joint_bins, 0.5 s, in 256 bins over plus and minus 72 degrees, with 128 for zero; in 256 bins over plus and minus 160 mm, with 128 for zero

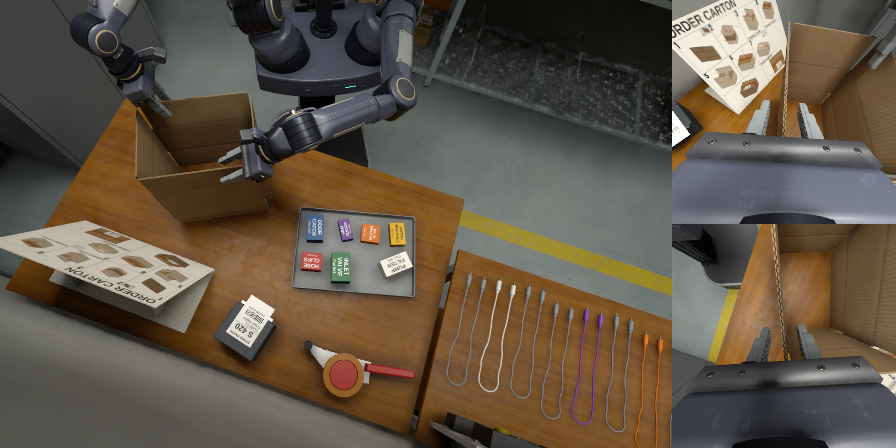R joints 12 6 -32 92 2 76 43, 333 -457 1096, 6 26 -96, 100 3 7, 38. L joints -14 94 98 49 99 -63 -29, 534 -320 1102, 0 -82 -57, -100 -3 4, 40. Torso joints 563. Base. Camera 978 -177 1937, -31 11 -94, 15 99 6

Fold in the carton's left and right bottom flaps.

126 125 129 122 126 136 131 92 125 123 129 124 130 125 128 92 128 128 128 128
